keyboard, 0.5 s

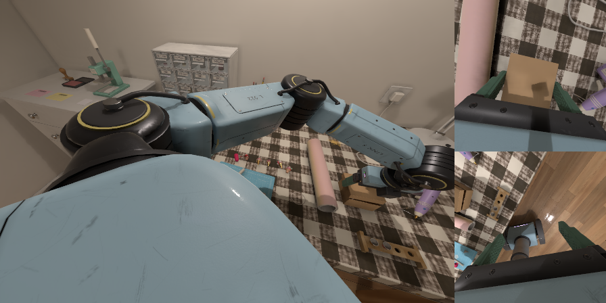R 467 265 -52, 0 100 0, 48 0 -88, 110. L 445 439 255, 16 93 34, 96 -6 -28, 92. Camera 498, 0 73 68, 100 0 0

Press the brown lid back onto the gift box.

L> d4 f7 s7 x3
